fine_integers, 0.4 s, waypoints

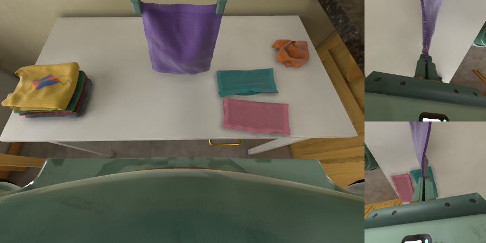R 570 -103 1059, -1 0 -100, 100 0 -1, 3. L 570 123 1061, -1 1 -100, -100 1 1, 3. Base. Head 0 69. Camera 145 0 1292, 36 0 -93, 0 -100 0
57013,-10286,105902,-22189,-22122,137,290,57025,12269,106066,22146,-22279,-184,350,0,0,0,16,12003

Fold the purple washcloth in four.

59198,-10230,102101,-22216,-22182,67,0,59107,12211,102260,22143,-22286,-197,537,0,18,-1,14,11999
